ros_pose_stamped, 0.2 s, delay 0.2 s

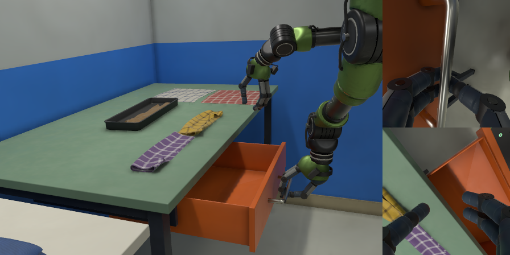R 408 -183 918, 21 0 -98, -85 49 -18, 42, tips 0 -30 145, 12 29 146, -12 29 147. L 261 19 697, 67 0 -74, -74 0 -67, 0, tips 0 2 143, 12 -4 145, -12 -3 145. Base. Camera 123 1031 1204, 37 -88 -28, -93 -37 -5
right_pose: {position: {x: 0.4078, y: -0.1826, z: 0.9175}, orientation: {x: -0.500, y: 0.860, z: -0.052, w: 0.090}}
right_gripper: {position: 0.0420}
right_thumb: {thumb_x: 0.0000, thumb_y: -0.0304, thumb_z: 0.1450}
right_index: {index_x: 0.0115, index_y: 0.0287, index_z: 0.1465}
right_middle: {middle_x: -0.0115, middle_y: 0.0289, middle_z: 0.1467}
left_pose: {position: {x: 0.2609, y: 0.0185, z: 0.6965}, orientation: {x: -0.660, y: 0.660, z: -0.252, w: 0.255}}
left_gripper: {position: 0.0000}
left_thumb: {thumb_x: 0.0000, thumb_y: 0.0020, thumb_z: 0.1434}
left_index: {index_x: 0.0115, index_y: -0.0036, index_z: 0.1446}
left_middle: {middle_x: -0.0115, middle_y: -0.0031, middle_z: 0.1447}
base: {forward: 0.0000, left: 0.0000, turn_left: 0.000}

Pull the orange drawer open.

right_pose: {position: {x: 0.4075, y: -0.1826, z: 0.9177}, orientation: {x: -0.500, y: 0.860, z: -0.052, w: 0.091}}
right_gripper: {position: 0.0421}
right_thumb: {thumb_x: 0.0000, thumb_y: -0.0304, thumb_z: 0.1449}
right_index: {index_x: 0.0115, index_y: 0.0295, index_z: 0.1464}
right_middle: {middle_x: -0.0115, middle_y: 0.0290, middle_z: 0.1466}
left_pose: {position: {x: 0.2466, y: 0.0174, z: 0.6991}, orientation: {x: -0.660, y: 0.661, z: -0.252, w: 0.255}}
left_gripper: {position: 0.0006}
left_thumb: {thumb_x: 0.0000, thumb_y: -0.0198, thumb_z: 0.1290}
left_index: {index_x: 0.0115, index_y: 0.0119, index_z: 0.1362}
left_middle: {middle_x: -0.0115, middle_y: 0.0130, middle_z: 0.1359}
